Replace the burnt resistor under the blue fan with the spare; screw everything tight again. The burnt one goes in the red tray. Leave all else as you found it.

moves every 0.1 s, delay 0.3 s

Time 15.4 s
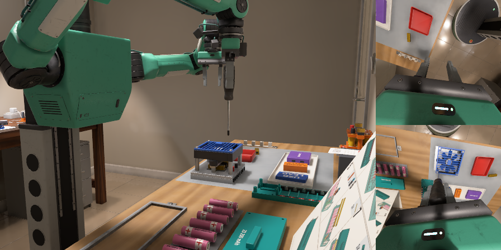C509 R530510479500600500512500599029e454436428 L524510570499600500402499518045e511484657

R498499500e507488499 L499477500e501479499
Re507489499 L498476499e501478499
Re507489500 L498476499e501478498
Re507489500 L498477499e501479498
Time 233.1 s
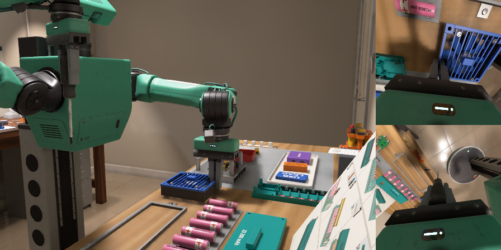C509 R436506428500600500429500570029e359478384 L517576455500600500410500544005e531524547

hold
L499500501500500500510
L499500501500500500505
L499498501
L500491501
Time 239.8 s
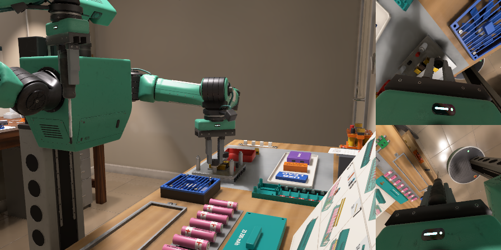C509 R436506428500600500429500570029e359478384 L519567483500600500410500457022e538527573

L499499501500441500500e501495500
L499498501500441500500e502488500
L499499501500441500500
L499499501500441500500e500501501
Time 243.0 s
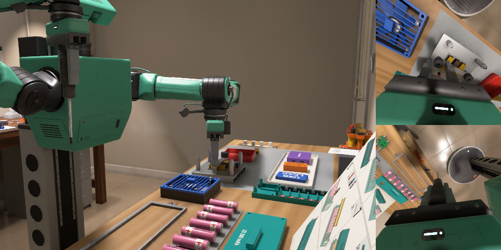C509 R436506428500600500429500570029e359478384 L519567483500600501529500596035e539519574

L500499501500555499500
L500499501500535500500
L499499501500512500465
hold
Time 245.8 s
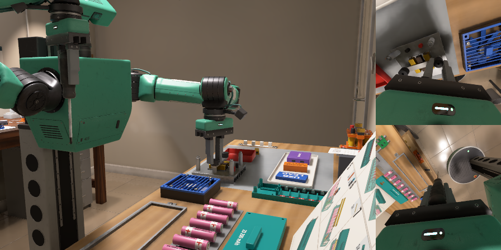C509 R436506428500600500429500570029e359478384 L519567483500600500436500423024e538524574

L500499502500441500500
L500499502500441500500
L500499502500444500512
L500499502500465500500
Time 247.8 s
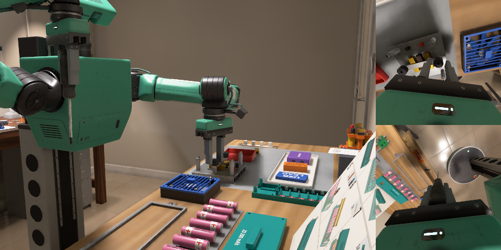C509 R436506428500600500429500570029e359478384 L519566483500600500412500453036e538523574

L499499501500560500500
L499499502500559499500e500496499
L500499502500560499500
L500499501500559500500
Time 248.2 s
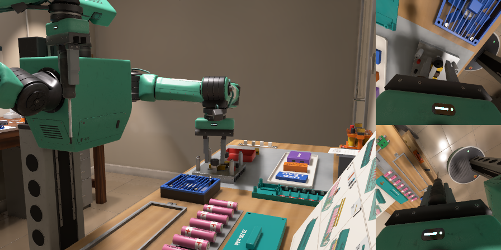C509 R436506428500600500429500570029e359479384 L519566483500600500404500529036e539521574

L499500501500559500500e500498499
L499499501499559500500
L500499501499559500500
L500499501500559500500e500497499
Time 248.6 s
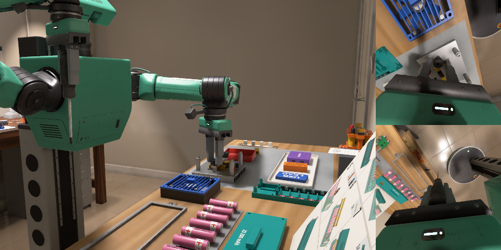C509 R436506428500600500429500570029e359478384 L519566483500600501474499596036e539519574

L499499501500559500500
L499499501500560500500
L499500502500560500500e500498499
L500499502499555500500
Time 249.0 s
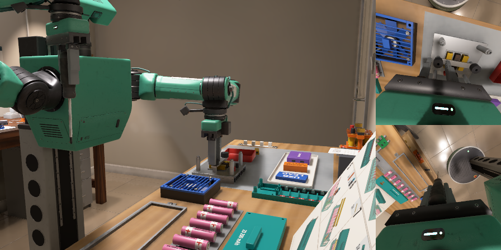C509 R436506428500600500429500570029e359478384 L519566483500600500549500587036e539519574

L500499502499534500500
L500499501500513500465
hold
L499499501
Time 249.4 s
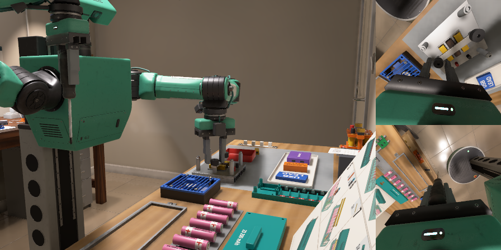C509 R436506428500600500429500570029e359478384 L519566483500600500597500523036e539517574

hold
L499499501500495500500
L499499501500475500500e500500499
L499499501500453500500
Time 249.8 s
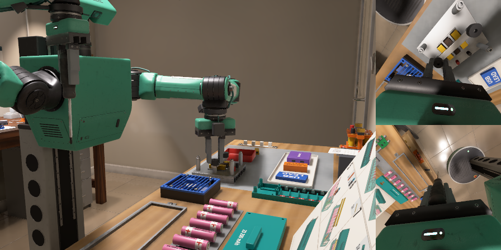C509 R436506428500600500429500570029e359478384 L519566483500600501598500518024e539517574

L499499501500443500500
L499499502500440500500e500501500
L499499502500440500500
L499499502500440500500
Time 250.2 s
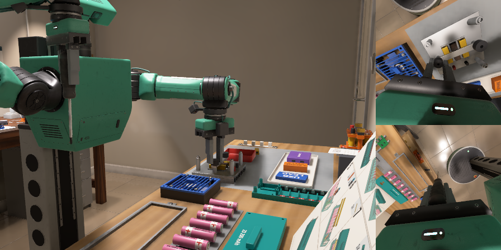C509 R436506428500600500429500570029e359478384 L519566483500600500579500561024e539518574

L499499502500441500500
L499499502500441500500e500501500
L499499502500440500500
L500499502500440500500
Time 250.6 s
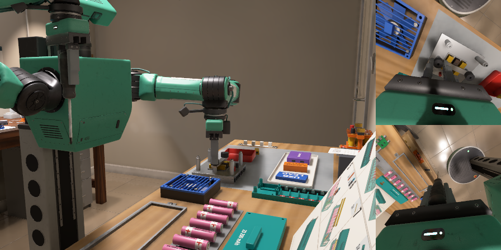C509 R436506428500600500429500570029e359478384 L519566483500600500501500600024e539519574

L500499502500441500500
L500499501500441501500e499504498
L500499502500441501500
L500499502500441501500
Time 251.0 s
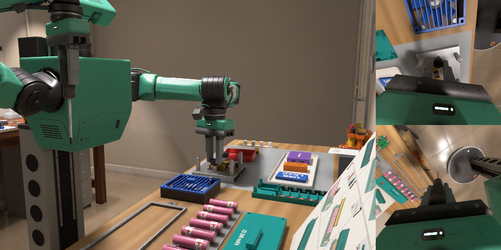C509 R436506428500600500429500570029e359478384 L519566483500600500422500563024e539520574

L499499502500440501500e500503500
L499499502500440501500
L499499502500441501500
L499499501500441501500
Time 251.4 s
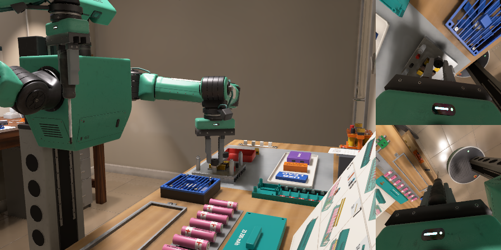C509 R436506428500600500429500570029e359478384 L519566483500600500402500480024e538522574

L499499501499441501500e499505498
L499499501499440500500
L499499501499441500500
L499499501499441500500e499506499
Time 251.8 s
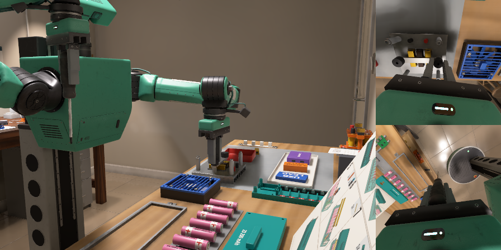C509 R436506428500600500429500570029e359478384 L519566483500600500465500406024e538524574

L499499501499441500500
L499499501499444500511e499505499
L499500501499465500500
hold
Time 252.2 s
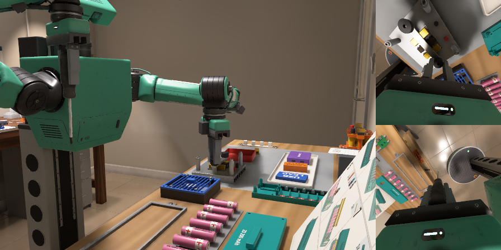C509 R436506428500600500429500570029e359478384 L519566484500600501552500414024e538526573

hold
L500499501500504500500
L500499501500525500500
L500499501500547500500
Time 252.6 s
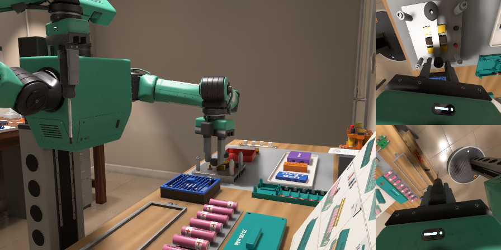C509 R436506428500600500429500570029e359478384 L519566483500600500575500434035e538527573

L500499502500557500500e501493500
L500499502500559500500
L499498501499560500500
L499499501500560500500
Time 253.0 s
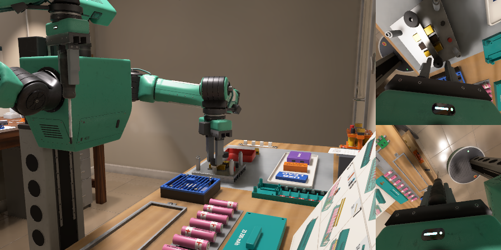C509 R436506428500600500429500570029e359478384 L519566483500600500537500407035e538526573

L500499501500559499500e501493500
L500499501500559500500
L499499501500559500500
L499500501500559500500
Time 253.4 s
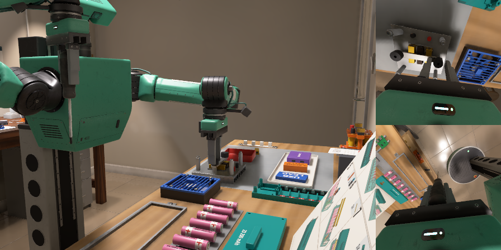C509 R436506428500600500429500570029e359478384 L519566483500600500450500413035e538524574

L499499501500559500500e501494501
L500499502500560500500
L500499502500560500500
L500499501499559500500
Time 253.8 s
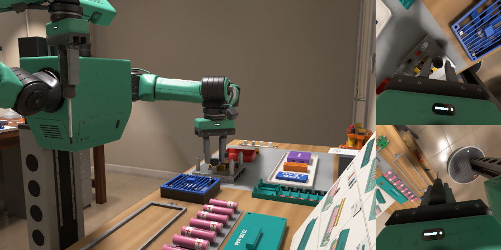C509 R436506428500600500429500570029e359479384 L519566483500600500400500495035e539521574

L499499501499559500500e500495499
L499499501500559499500
L499499501500560499500
L499499501500559500500
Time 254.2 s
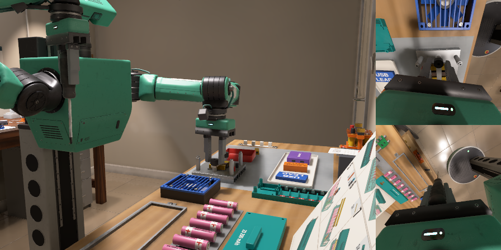C509 R436506428500600500429500570029e359479384 L519566483499600500426500567035e539521574

L500499501500559500500
L500499501499560500500e500496499
L500499502499560500500
L500499502500560500500
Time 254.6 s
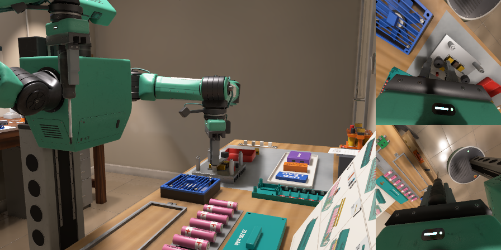C509 R436506428500600500429500570029e359478384 L519566483500600501507499600035e539519574

L499499501500560500500
L499499501500555500500e500498499
L499499502500534500500
L500499502499512500500
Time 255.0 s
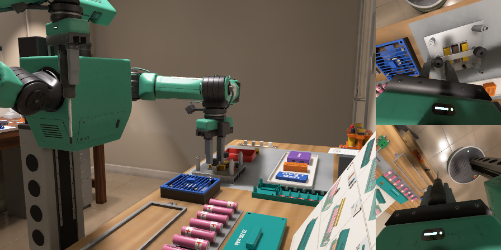C509 R436506428500600500429500570029e359478384 L519566483500600500588500547035e539518574

hold
hold
hold
L499499501500500500465
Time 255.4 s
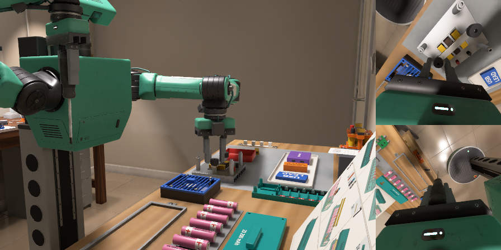C509 R436506428500600500429500570029e359478384 L519566484500600500598500518035e539517574

hold
hold
hold
L500499501500496500500
L500499501500475500500
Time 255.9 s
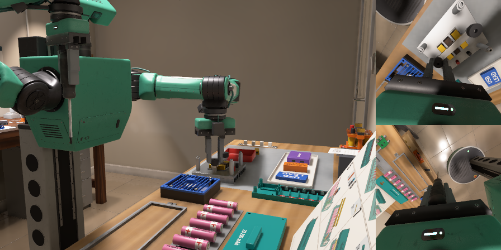C509 R436506428500600500429500570029e359478384 L519566484500600500598500518023e539517574

L500499501500453500500e500499499
L500499501500443500500
L500499501500440500500
L499499501500440500500
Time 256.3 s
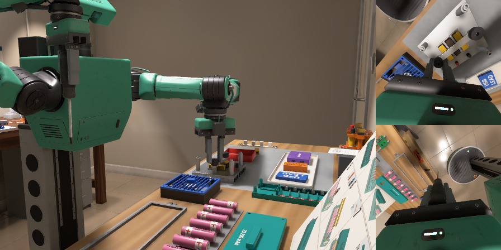C509 R436506428500600500429500570029e359478384 L519566484500600500594500533023e539518574

L499499501500440500500
L499499501500441500500e500501500
L499499501500441500500
L499499501500441500500
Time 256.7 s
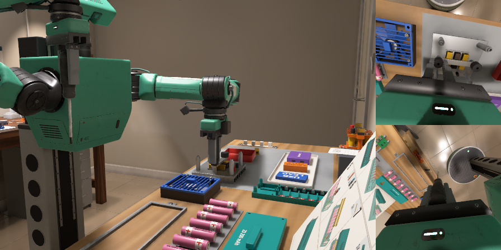C509 R436506428500600500429500570029e359478384 L519566483500600500534500594023e539518574

L499499501500441501500
L499499501500441501500e500501500
L500499501500440500500
L500499501500440500500
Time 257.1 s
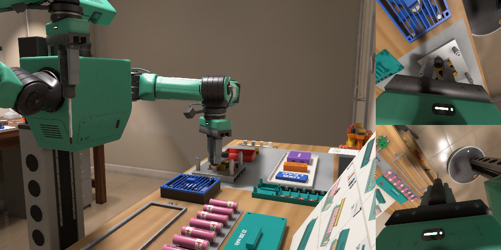C509 R436506428500600500429500570029e359478384 L519566483500600500448500585023e539519574

L500499501500441501500
L500499501500441501500
L500499501500440500500e499504498
L499499501500440500500
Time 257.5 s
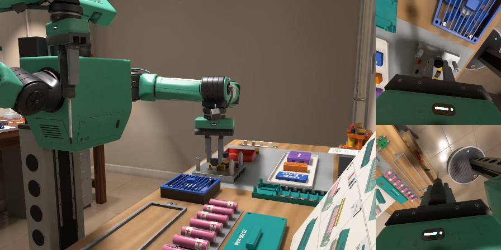C509 R436506428500600500429500570029e359478384 L519566483500600500400500502023e539521574

L499499501500441500500e500503500
L499499501500441500500
L499499501499441500500
L499499501499441500500e499505499
